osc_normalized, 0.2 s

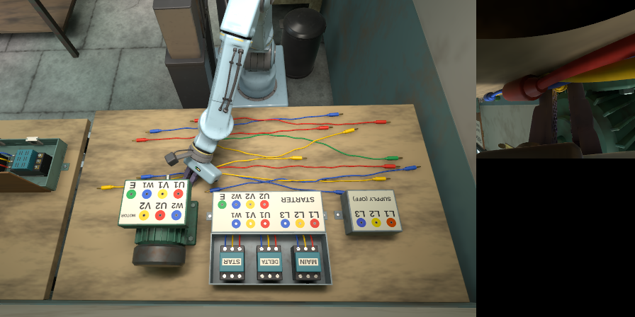R -162 -487 14, -49 -56 -67, 75 -66 0, 10. Base. Camera 13 -753 779, -3 40 -92, 100 -1 -4

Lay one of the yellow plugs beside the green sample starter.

[-0.001, 0.015, 0.019, 0.000, 0.000, 0.000, 1.00, 0.000, 0.000, 0.000]
